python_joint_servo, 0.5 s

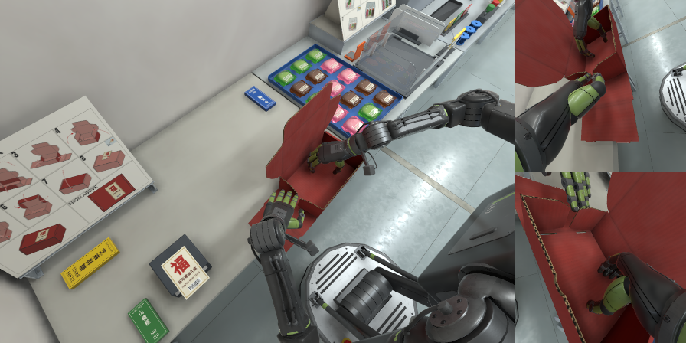R joints 51 36 -80 105 38 -51 31, 444 -45 797, 1 1 -100, 73 68 1, 61, tips 16 7 124, 21 83 125, 4 83 125, -12 83 121, -28 85 109. L joints 7 34 -9 114 59 -83 -37, 386 208 821, -2 3 -100, -47 88 4, 43, tips 54 -91 68, 27 -144 96, 4 -153 102, -17 -145 97, -38 -123 85. Torso joints 435. Base. Camera 249 422 1597, 37 -31 -87, -64 -77 0
right.servo_j([0.887, 0.636, -1.389, 1.835, 0.663, -0.896, 0.547])
right.gripper.move(0.061)
right.move_thumb(0.016, 0.007, 0.124)
right.move_index(0.021, 0.083, 0.125)
right.move_middle(0.004, 0.083, 0.125)
right.move_ring(-0.012, 0.083, 0.121)
right.move_little(-0.028, 0.085, 0.109)
left.servo_j([0.114, 0.590, -0.163, 1.982, 1.030, -1.452, -0.649])
left.gripper.move(0.043)
left.move_thumb(0.054, -0.091, 0.068)
left.move_index(0.027, -0.144, 0.096)
left.move_middle(0.004, -0.153, 0.102)
left.move_ring(-0.017, -0.145, 0.097)
left.move_little(-0.038, -0.123, 0.085)
torso.move(0.435)
base.move(0.000, 0.000, 0.000)

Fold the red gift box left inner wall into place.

right.servo_j([0.879, 0.631, -1.400, 1.813, 0.669, -0.891, 0.538])
right.move_thumb(0.014, 0.011, 0.124)
right.move_index(0.020, 0.083, 0.125)
right.move_middle(0.003, 0.090, 0.127)
left.servo_j([0.212, 0.387, -0.363, 2.113, 0.596, -1.644, -0.125])
left.gripper.move(0.044)
left.move_thumb(0.055, -0.091, 0.067)
left.move_index(0.027, -0.146, 0.095)
left.move_middle(0.004, -0.155, 0.100)
left.move_ring(-0.018, -0.147, 0.095)
left.move_little(-0.038, -0.124, 0.084)
